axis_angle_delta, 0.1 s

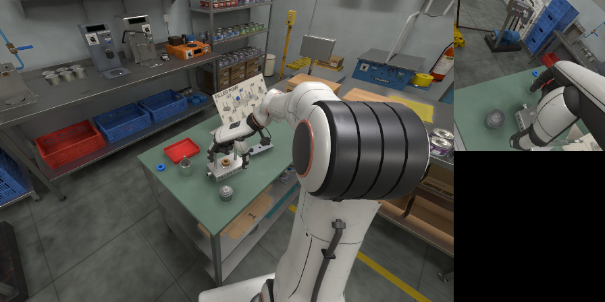R 557 16 190, 2 5 -100, 43 90 5, 76, tips 21 -1 177, 21 131 178, 9 62 105, -14 57 94, -31 56 85. Base. Head -13 42. Camera 22 138 743, 72 -16 -67, -22 -98 0

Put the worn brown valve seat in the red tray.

position: 2.9 -0.6 2.0; rotation: -0.98 0.09 -0.18 0.3; gripper: 7.2; thumb: 0.0 0.5 0.0; index: 0.0 -0.4 0.0; middle: 0.0 0.0 -0.1; ring: 0.0 0.0 0.0; little: 0.1 0.0 -0.1
base: 0.0 0.0 0.0
head: -0.1 0.0
